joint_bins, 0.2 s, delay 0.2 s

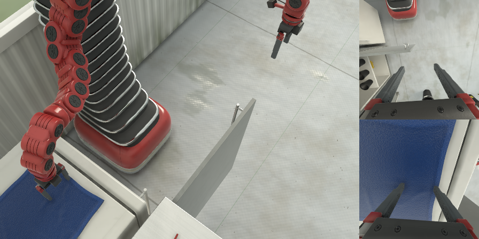R joints 97 12 -30 16 -49 -37 -75, 344 -610 877, 0 0 -100, -4 100 0, 80. L joints 4 38 0 -3 0 -35 -3, 717 206 1146, -1 0 -100, 0 100 0, 80. Torso joints 751. Camera 945 -723 2129, -29 41 -86, 80 60 2

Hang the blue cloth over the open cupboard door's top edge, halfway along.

128 128 128 127 129 129 129 255 128 128 128 128 128 128 128 255 128
